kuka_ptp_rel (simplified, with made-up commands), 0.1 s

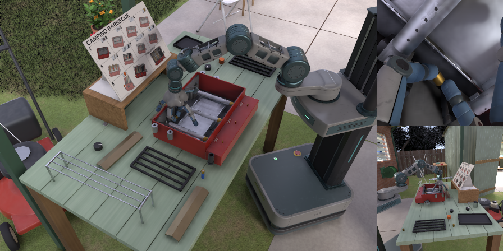R joints 10 6 56 70 -5 53 -57, 702 -153 53, 3 4 -100, 72 70 5, 14, tips 0 -17 156, 106 0 152, 0 16 156, -101 0 154. Torso joints 586. Base. Camera 951 958 1167, -19 -67 -72, -96 28 -1

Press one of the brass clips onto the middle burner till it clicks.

PTP_REL {A1 -0.01, A2 0.00, A3 -0.44, A4 0.02, A5 -0.05, A6 0.42, A7 0.07}
GRIP(12.2)
SET_ring({ring_x -2.9, ring_y 0.0, ring_z -1.1})
